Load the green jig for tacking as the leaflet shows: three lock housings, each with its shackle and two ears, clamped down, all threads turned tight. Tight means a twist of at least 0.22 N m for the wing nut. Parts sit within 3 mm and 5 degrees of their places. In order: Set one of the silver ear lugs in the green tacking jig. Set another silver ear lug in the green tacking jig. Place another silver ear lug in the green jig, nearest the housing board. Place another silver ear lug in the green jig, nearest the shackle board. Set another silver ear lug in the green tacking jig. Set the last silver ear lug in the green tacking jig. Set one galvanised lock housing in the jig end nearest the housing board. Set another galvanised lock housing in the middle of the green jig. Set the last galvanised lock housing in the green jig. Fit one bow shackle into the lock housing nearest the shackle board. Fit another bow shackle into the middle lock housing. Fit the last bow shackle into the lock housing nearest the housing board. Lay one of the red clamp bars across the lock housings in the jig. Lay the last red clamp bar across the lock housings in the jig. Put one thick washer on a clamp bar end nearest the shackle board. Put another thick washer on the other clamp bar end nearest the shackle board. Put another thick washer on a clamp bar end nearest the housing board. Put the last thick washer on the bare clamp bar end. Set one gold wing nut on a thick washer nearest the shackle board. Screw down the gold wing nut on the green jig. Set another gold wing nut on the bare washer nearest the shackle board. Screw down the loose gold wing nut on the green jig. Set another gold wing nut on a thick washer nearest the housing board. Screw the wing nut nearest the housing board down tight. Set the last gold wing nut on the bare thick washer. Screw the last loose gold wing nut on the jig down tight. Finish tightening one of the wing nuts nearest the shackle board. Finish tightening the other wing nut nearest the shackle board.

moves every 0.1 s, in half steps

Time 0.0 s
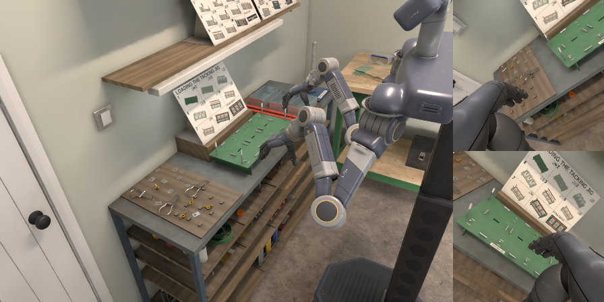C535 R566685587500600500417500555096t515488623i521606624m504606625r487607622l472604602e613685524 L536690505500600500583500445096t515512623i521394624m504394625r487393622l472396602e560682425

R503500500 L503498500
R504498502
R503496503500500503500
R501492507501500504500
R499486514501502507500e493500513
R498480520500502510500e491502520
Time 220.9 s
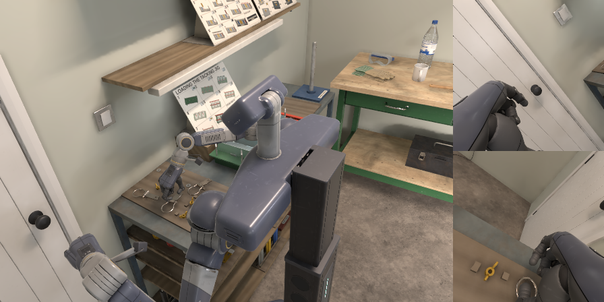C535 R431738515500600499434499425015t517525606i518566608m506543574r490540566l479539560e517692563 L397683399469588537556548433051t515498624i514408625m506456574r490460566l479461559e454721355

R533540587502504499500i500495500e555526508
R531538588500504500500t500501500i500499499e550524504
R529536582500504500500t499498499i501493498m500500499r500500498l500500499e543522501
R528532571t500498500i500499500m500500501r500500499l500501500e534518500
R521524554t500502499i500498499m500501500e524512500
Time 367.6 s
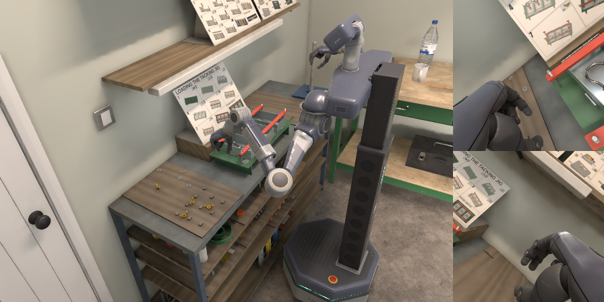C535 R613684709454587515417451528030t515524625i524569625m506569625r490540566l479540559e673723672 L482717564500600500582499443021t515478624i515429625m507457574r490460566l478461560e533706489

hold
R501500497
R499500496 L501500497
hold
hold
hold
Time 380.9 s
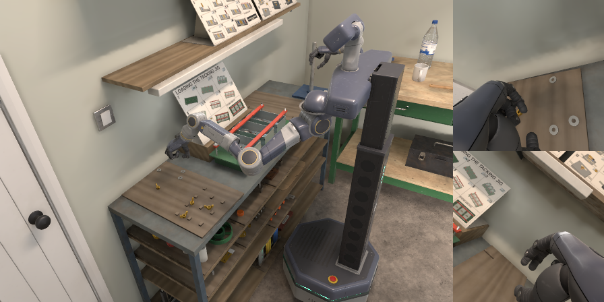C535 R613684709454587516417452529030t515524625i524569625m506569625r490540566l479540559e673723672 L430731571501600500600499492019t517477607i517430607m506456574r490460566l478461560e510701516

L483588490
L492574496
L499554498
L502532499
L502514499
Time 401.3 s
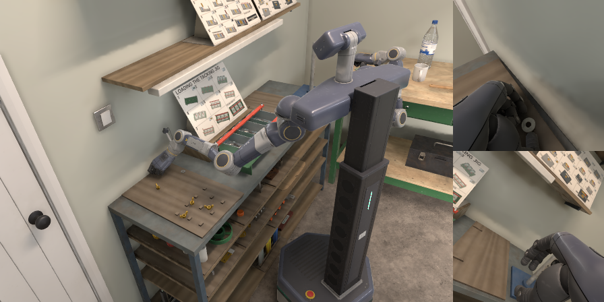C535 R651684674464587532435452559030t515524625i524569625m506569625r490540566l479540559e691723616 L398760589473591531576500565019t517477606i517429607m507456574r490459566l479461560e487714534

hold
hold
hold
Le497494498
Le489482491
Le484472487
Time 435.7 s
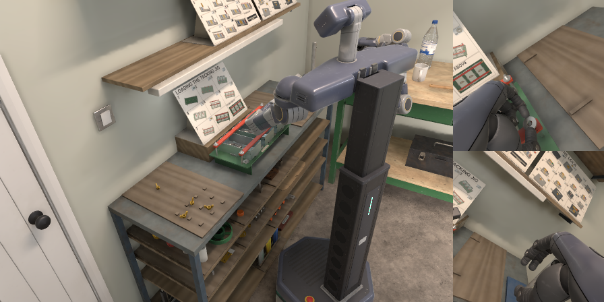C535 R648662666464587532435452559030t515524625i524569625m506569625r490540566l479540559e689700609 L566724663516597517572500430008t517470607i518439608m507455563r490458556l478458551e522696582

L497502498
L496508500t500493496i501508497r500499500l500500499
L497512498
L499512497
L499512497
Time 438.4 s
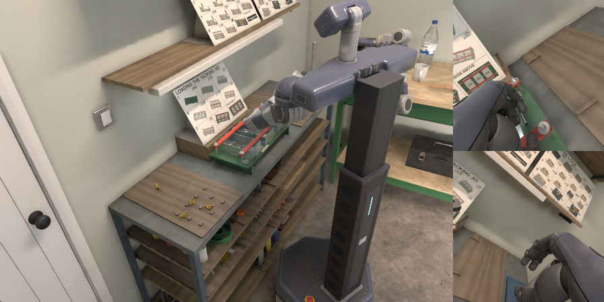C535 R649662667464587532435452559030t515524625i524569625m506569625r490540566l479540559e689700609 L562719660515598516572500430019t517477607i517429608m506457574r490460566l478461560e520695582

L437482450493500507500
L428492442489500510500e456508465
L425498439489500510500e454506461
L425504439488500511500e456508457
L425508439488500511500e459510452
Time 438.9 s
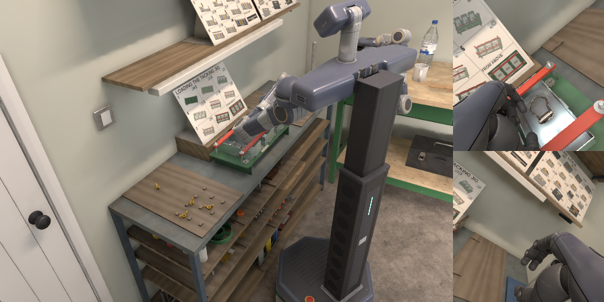C535 R648662666464587532435452559030t515524625i524569625m506569625r490540566l479540559e689700609 L542718645506600506572500430019t517477607i517429608m506457574r490460566l478461560e509697572

L428508442489500510500e463510450
L434508448490500508500e468512451
L444508457494500506500e475510458
L460506467495500504500
L475504479
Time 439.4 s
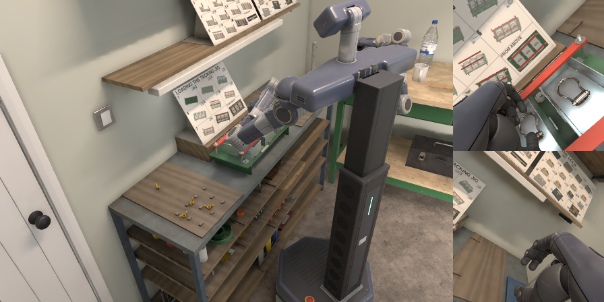C535 R648662666464587532435452559030t515524625i524569625m506569625r490540566l479540559e689700609 L527720633501600500572499430019t517477607i517429608m506457574r490460566l478461560e501700559

hold
L498500496
hold
hold
B500501504
B501502516
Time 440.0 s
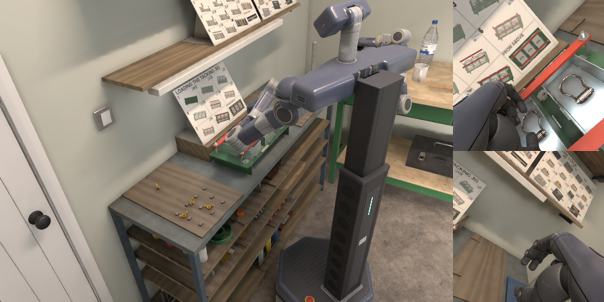C535 R648662667464587532435452558030t515524625i524569625m506569625r490540566l479540559e688700609 L526720633500600500572499430019t517477607i517429608m506457574r490460566l478461560e500701557

B502505532
B503507548
B503509559
B504510566
B504510568
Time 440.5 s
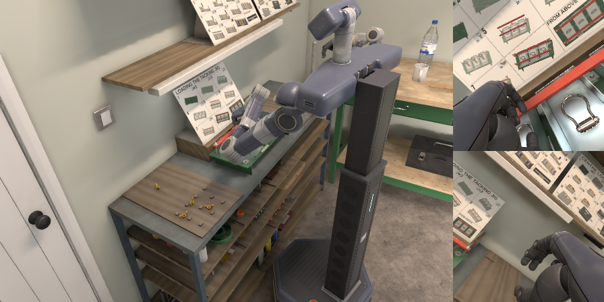C535 R615662672458588524424452544030t515524625i524569625m506569625r490540566l479540559e670700622 L503721613501600500585499447019t517477607i517429608m506457574r490460566l478461560e494701537

B504509565
B503508557
B502507545
B501505530
B501502513
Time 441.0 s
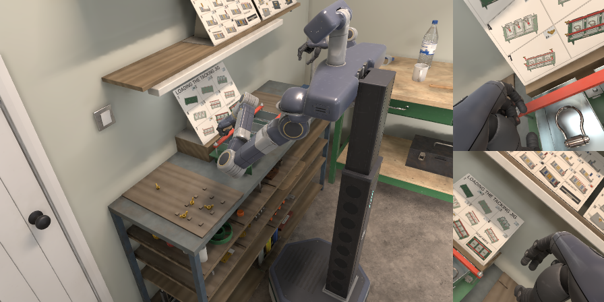C535 R589662671455588517418452530030t515524625i524569625m506569625r490540566l479540559e649700632 L488721594501600500592499462019t517477607i517429608m506457574r490460566l478461560e492701515

hold
hold
hold
hold
hold
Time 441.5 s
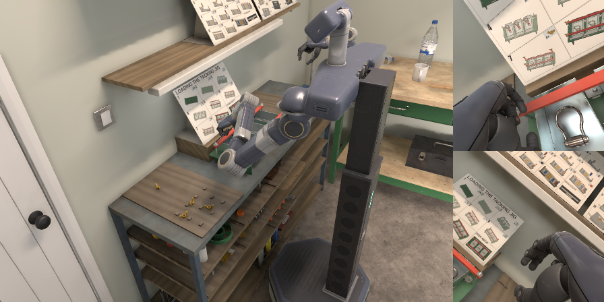C535 R589662671454587516418452530030t515524625i524569625m506569625r490540566l479540559e648700633 L489720594501600500592499462019t517477607i517429608m506457574r490460566l478461560e492701515

L493490483i500501500
L487482470t500497499i500503499r500500499l501500499
L474482452502504499500t500500499i500501500r501500500l501500500
L463486433503508498500t500499500r500500501
L454490417508514497500r500500501e516516398
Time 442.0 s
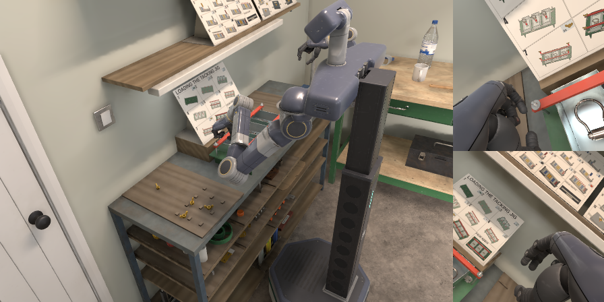C535 R589662671454587516418452530030t515524625i524569625m506569625r490540566l479540559e648700633 L482717583502600502591499458017t517475606i517430608m506457574r490460566l479461560e493702505

L448494409509518496500e529516384
L448498405509520496500e547518386
L449502406509524496500t500501500e560518397
L447506408510526493500e563514409
L444508407511526492500
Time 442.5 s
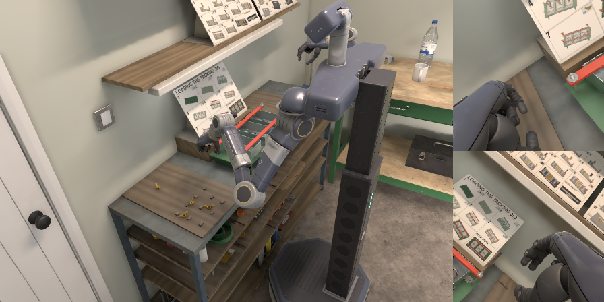C535 R589662671454587516418452530030t515524625i524569625m506569625r490540566l479540559e648700633 L468717558508599510580499440017t517476606i517430608m506457574r490460567l479461560e506707476

L444510407511528492500
L446512409510530490500
L447516410509530489500
L448520409509530489500
L450524411509530489500
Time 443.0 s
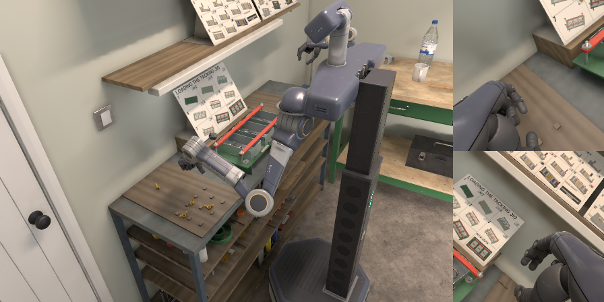C535 R589662671454587516418452530030t515524625i524569625m506569625r490540566l479540559e648700633 L453722534522596516561499420017t517476606i517430608m506457574r490460567l479461560e514705464

L449528414509530489500e477470482
L450534415508528490500e469466487
L451540417506524491500e463466496
L456550423506522491500e457468505
L459560431504520492500
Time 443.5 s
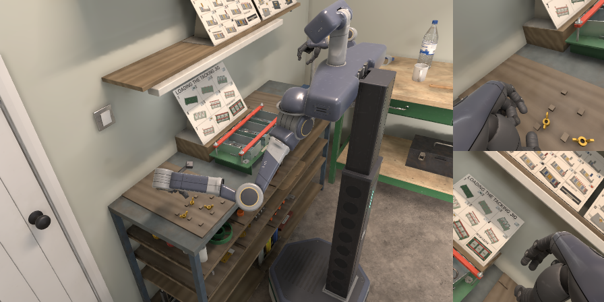C535 R589661671454587516418452530030t515524625i524569625m506569625r490540566l479540559e648700633 L441731514534593516542500409017t517476606i517430608m506457574r490460567l479461560e505697462

L468568444501516494500
L478568459500510497500
L490558475499506498500
L496544488
L499524496
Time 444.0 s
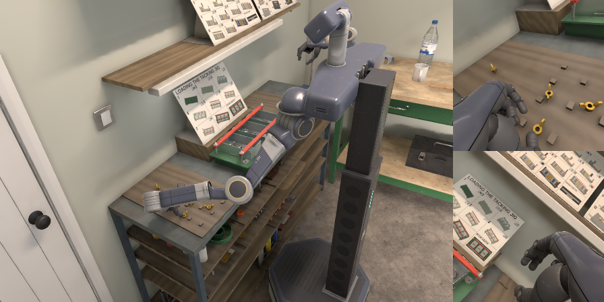C535 R589661671454587516418452530030t515524625i524569625m506569625r490540566l479540559e648700633 L436747505539591514533500406017t517476606i517430608m506457574r490460567l479461560e497693468

hold
hold
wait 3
L503498500
L504498502
hold
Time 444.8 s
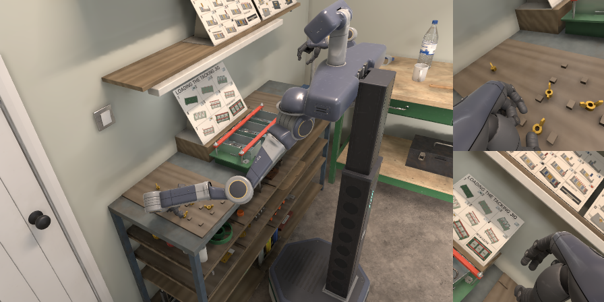C535 R589661671454587516418452530030t515524625i524569625m506569625r490540566l479540559e648700633 L436748505538591513534500406017t517476606i517430608m506457574r490460567l479461560e497694468

hold
hold
L508512504502508499500
L511526509502516499500
L509536509500514500500
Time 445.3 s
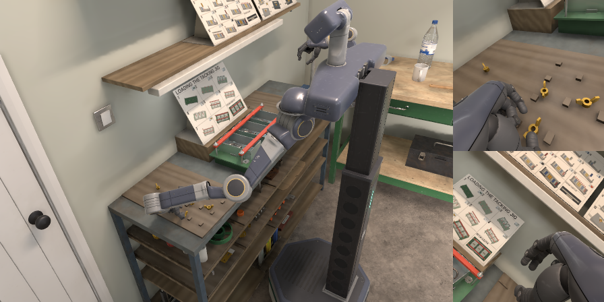C535 R589661671454587517418452530030t515524625i524569625m506569625r490540566l479540559e648700633 L437752506540591511527500404017t517476606i517430608m506457574r490460567l479461560e496694471

L505540504498508501500
L504536499
L502526499501502502500
L502512499
L502502499500500500500
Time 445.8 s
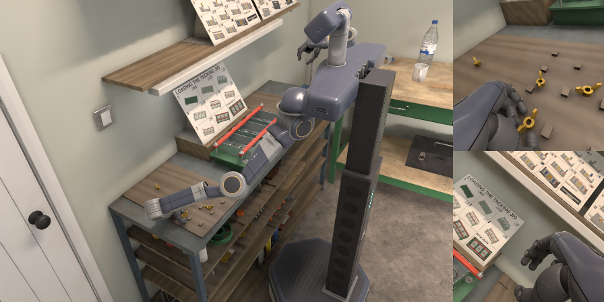C535 R589661671454587517418452530030t515524625i524569625m506569625r490540566l479540559e648700633 L438760506540591510524500403017t517476606i517430608m506457574r490460567l479461560e494694475

hold
hold
Lt501496500i501505500
Lt501495500
Li501505500
Li500505500
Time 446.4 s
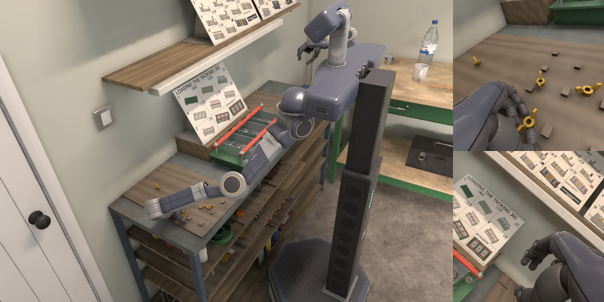C535 R589661671454587516418452530030t515524625i524569625m506569625r490540566l479540559e648700633 L438760506540591510524500403010t518471607i518435608m506457574r490460567l479461560e494694475

Lt500499500i500505500
Lt500498500i501505500
Lt500497500i501506500
Lt500496500i501506500
Lt500501499i500501499
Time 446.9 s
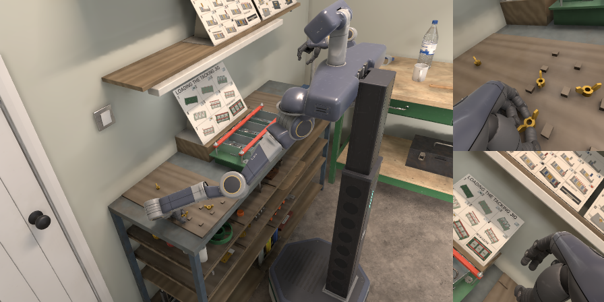C535 R589661671454587516418452530030t515524625i524569625m506569625r490540566l479540559e648700633 L438759506540591510524500403005t518469607i519442609m506457574r490460567l479461560e494694475

Lt500496497i500504496m500499499r500500498l500500499
Lt501491495i501508494m500500497r500500497l500500497
Lt501488495i502510494r500500497
Lt501490495i502511494m500500497r500500497l501500497
L503490500t501489495i503513494m500500497r500500497l501499497
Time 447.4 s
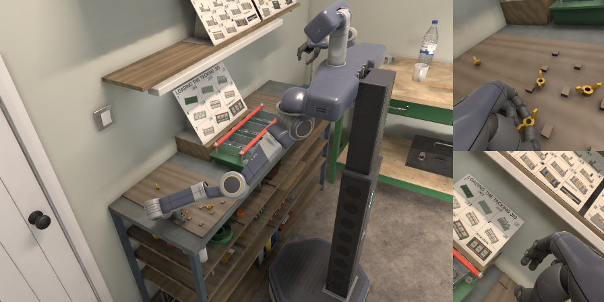C535 R589661671454587516418452530030t515524625i524569625m506569625r490540566l479540559e648700633 L438759506540591510524500403004t518467606i518441608m506457570r490460563l479461556e494694475

L503482500m500500497r500500497
L502474499m500500497r500500497l500500498
L502466499m501500497r500500497l500500498e503492483
L504446502500502500500e506490477
L510428508500506500500t502489494i496512492m500500497r500499498l500499498e507490475
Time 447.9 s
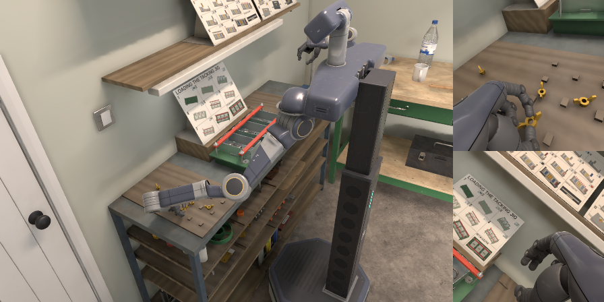C535 R589662671454588517418452530030t515524625i524569625m506569625r490540566l479540559e648700633 L438749507540591509523500403003t517467607i525442609m507456566r490460559l479460553e495693471

L520414518500514500500e505488479
L532410531500522500500e500488486
L544414545502530499500t503490494m500499498r499499499l500499499e497490495
L554424552502534499500e494492502
L563436561500538500500e490494510
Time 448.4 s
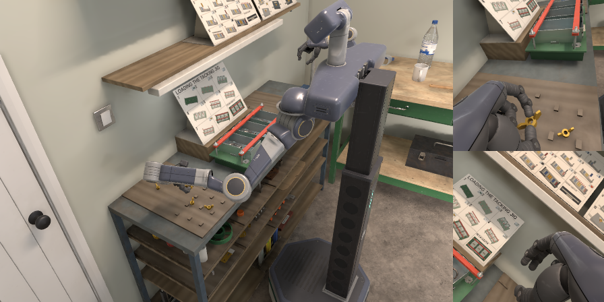C535 R589661671454587516418452530030t515524625i524569625m506569625r490540566l479540559e648700633 L449727518540592499498500400003t518467607i524442609m506455563r490459557l478459551e496691467

L566444566500542500500r500499499e485486510
L571452570502544499500e475470506
L573460573502546499500e467454506
L575468572500546497500e467460519
L576474574500546497500e464464533
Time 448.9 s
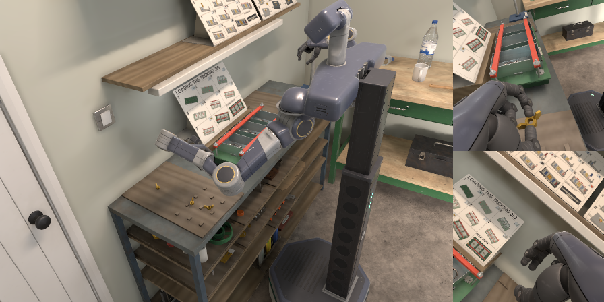C535 R589661671454587517418452530030t515524625i524569625m506569625r490540566l479540559e648700633 L468716536537591482457500410003t518467607i524442609m506455562r490458556l478459551e489683470

L577480575502544499500e463466541
L578484577502542499500t503489494i497513491r500499499e466480553
L578490577500540500500e473496566
L577496575500536500500e476500573
L576502574502532499500e481504574
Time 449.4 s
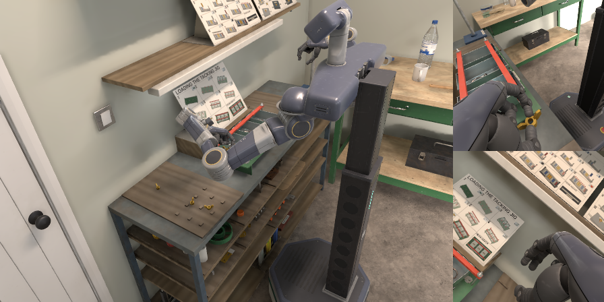C535 R589662671454587516418452530030t515524625i524569625m506569625r490540566l479540559e648700633 L488713557528591470426500432004t519467607i524442609m506455562r490457556l478459551e481678485

L577506571502526499500e486506574
L567514561502518499500e492506562
L552522546503510500500t504489494e499512547
L531528527
L512528511500500500500
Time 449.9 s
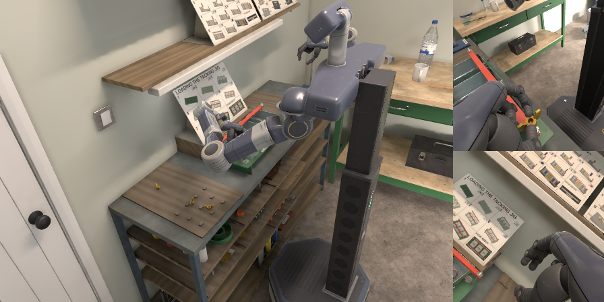C535 R589662671454587516418452530030t515524625i524569625m506569625r490540566l479540559e648700633 L502719570524591467419500442004t520467607i524442609m506455562r490457556l478459551e479681499

L503518500
hold
hold
hold
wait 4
L499498496
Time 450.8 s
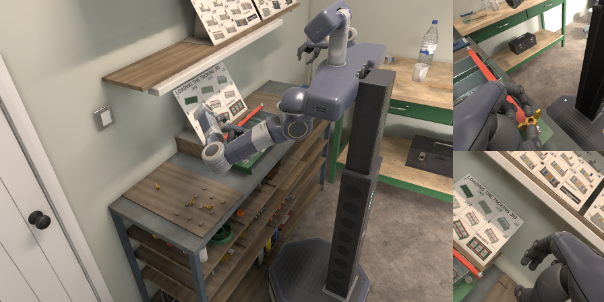C535 R589662671454587516418452530030t515524625i524569625m506569625r490540566l479540559e648700633 L502720570524591467419500442004t521467607i524442609m506455562r490457556l478459551e480682500

hold
hold
hold
L501506502
L501514504
L501518504
